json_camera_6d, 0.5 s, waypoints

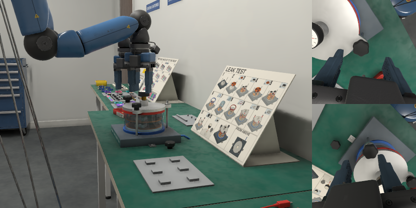R -54 -51 1098, 0 98 18, -90 -8 42, 51. L -114 -67 1267, 0 98 18, -85 -10 52, 75. Base. Camera 342, 1 -98 -18
{"right": {"position": [-0.054, -0.051, 1.098], "rotation": [-0.427, 0.160, -0.890, -0.904, -0.078, 0.420], "gripper": 0.051}, "left": {"position": [-0.114, -0.067, 1.267], "rotation": [-0.526, 0.153, -0.836, -0.850, -0.095, 0.518], "gripper": 0.075}, "base": [0.000, 0.000, 0.000]}

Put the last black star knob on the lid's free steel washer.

{"right": {"position": [0.006, -0.047, 1.078], "rotation": [0.500, 0.161, -0.851, -0.866, 0.084, -0.493], "gripper": 0.051}, "left": {"position": [-0.124, -0.068, 1.303], "rotation": [0.143, 0.178, -0.974, -0.990, 0.021, -0.141], "gripper": 0.075}, "base": [0.000, 0.000, -0.001]}
